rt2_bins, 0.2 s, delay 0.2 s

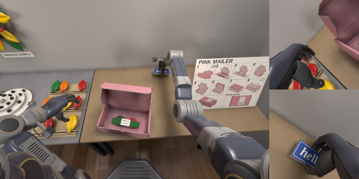R 738 -195 850, 2 0 -100, 100 2 2, 50, tips 15 11 124, 21 76 125, 4 77 126, -13 75 122, -28 90 109. L 367 300 934, 24 -9 -97, -91 32 -26, 75, tips 15 -2 124, 21 -92 125, 4 -92 125, -13 -92 121, -28 -94 107. Base. Head 0 52. Camera 109 0 1431, 61 0 -79, 0 -100 0

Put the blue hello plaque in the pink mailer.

0 128 128 137 128 128 128 160 128 128 128 128 128 128 128 128 128 128 128 128 128 128 128 128 128 128 128 128 128 55 128 128 128 128 128 128 128 128 128 128 128 128 128 128 128 128 128 128 128 128
